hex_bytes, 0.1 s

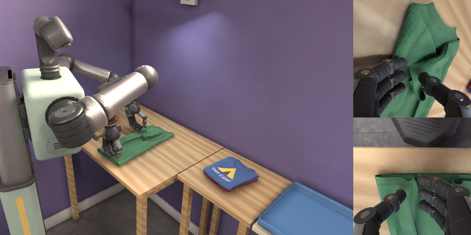R -261 756 1131, 14 98 -11, -75 18 64, 18, tips 0 -19 145, 23 17 147, 0 17 146, -23 17 146. L -159 740 1409, 53 83 -18, 78 -56 -27, 18, tips 0 19 145, 23 -17 147, 0 -17 147, -23 -17 147. Base. Camera 788, 3 43 90, 100 -6 0

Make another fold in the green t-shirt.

8017FF7C47E580B7FFCED8008008008008008008008008008008008007FC8057C48027EF813CEB800800800800800800800800800800800800800800800
